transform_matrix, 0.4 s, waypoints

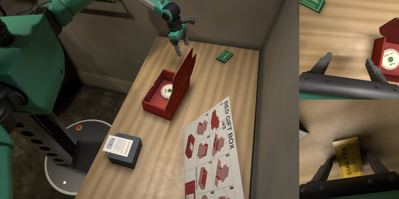R 563 -548 18, -1 -1 -100, -40 -92 1, 86. L 706 316 151, 31 -15 -94, -44 -90 0, 85. Base. Camera 618 -582 905, -9 59 -80, 100 3 -8
right matrix: 0.918 -0.396 -0.009 0.563 -0.396 -0.918 -0.009 -0.548 -0.004 0.012 -1.000 0.018; gripper: 0.086
left matrix: 0.845 -0.437 0.307 0.706 -0.411 -0.899 -0.150 0.316 0.341 0.001 -0.940 0.151; gripper: 0.085
base: 0.000 0.000 0.000

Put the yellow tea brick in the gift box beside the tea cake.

right matrix: 0.918 -0.396 -0.006 0.562 -0.396 -0.918 -0.010 -0.547 -0.002 0.012 -1.000 0.016; gripper: 0.046
left matrix: 0.845 -0.437 0.308 0.706 -0.411 -0.899 -0.149 0.316 0.342 -0.001 -0.940 0.152
